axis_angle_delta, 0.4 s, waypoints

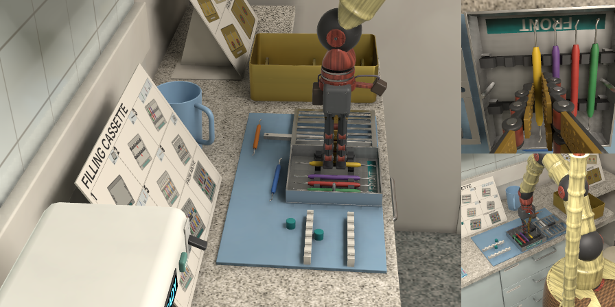R 583 -234 55, 0 0 -100, 25 97 0, 9. Camera 934 1060 884, -9 -85 -52, -99 13 -4

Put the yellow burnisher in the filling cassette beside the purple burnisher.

position: 0.1 0.0 -1.4; rotation: -0.45 0.84 0.29 0.1; gripper: 0.0
